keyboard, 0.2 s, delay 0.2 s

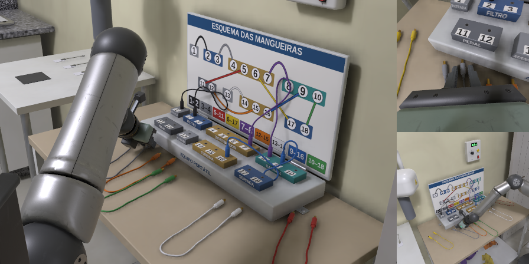R -143 621 1212, 32 70 64, 89 0 -45, 23. Base. Camera 639, 0 43 90, 100 -1 0

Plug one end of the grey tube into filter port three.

> x23
